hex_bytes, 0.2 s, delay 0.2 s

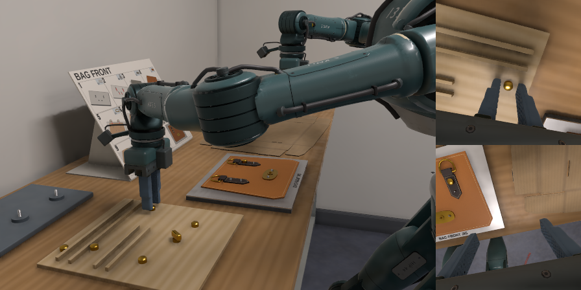R 195 204 1104, 0 100 0, 30 0 95, 92. L -138 343 767, 0 100 0, 31 0 95, 24. Base. Camera 371, 0 28 96, 100 1 0

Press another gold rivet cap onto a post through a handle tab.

8008008008008008002B0800800800800800800C7C800800800
